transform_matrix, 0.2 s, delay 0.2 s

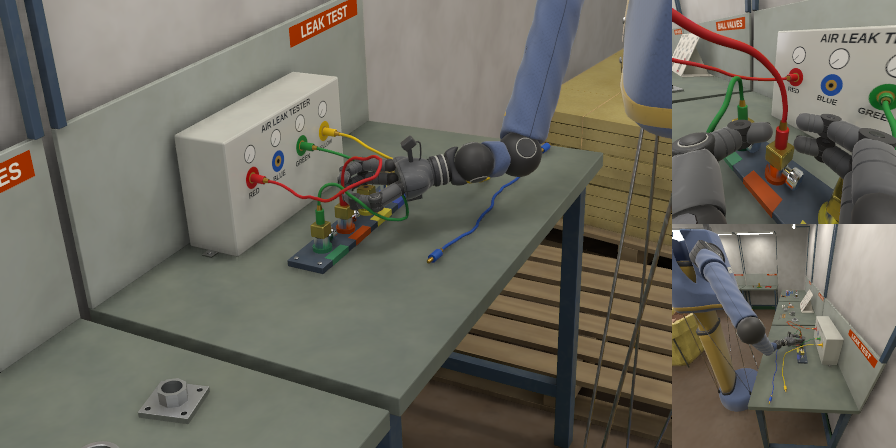R 686 -228 95, 89 43 -11, 44 -90 6, 26, tips 0 -25 159, 15 23 160, -15 23 160. Base. Camera 141 1365 852, 30 -85 -44, -95 -30 -7
matrix: 0.075 0.440 0.895 0.686 0.099 -0.896 0.433 -0.228 0.992 0.056 -0.111 0.095; gripper: 0.026; thumb: 0.000 -0.025 0.159; index: 0.015 0.023 0.160; middle: -0.015 0.023 0.160
base: 0.000 0.000 0.000

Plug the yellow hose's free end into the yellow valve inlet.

matrix: 0.062 0.517 0.854 0.636 0.102 -0.854 0.510 -0.254 0.993 0.056 -0.105 0.110; middle: -0.015 0.023 0.161
